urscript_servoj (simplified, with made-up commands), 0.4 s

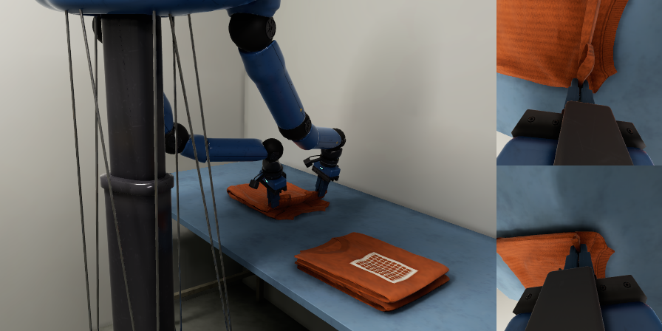R joints 8 35 44 15 -74 18, 649 -241 853, 14 23 -96, -48 -84 -27, 7. L joints -51 20 68 -20 -79 21, 459 -132 854, 35 9 -93, -48 -83 -27, 7. Torso joints 776. Base. Camera -1086 -759 1435, 87 41 -26, 43 -90 1
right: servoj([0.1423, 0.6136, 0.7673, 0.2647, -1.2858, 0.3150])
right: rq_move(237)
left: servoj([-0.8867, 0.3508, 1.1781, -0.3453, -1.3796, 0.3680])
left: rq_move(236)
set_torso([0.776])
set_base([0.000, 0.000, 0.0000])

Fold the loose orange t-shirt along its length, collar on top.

right: servoj([0.1048, 0.6755, 0.6407, 0.1586, -1.2533, 0.3691])
right: rq_move(240)
left: servoj([-0.8423, 0.3475, 1.1712, -0.2321, -1.3435, 0.3359])
left: rq_move(241)
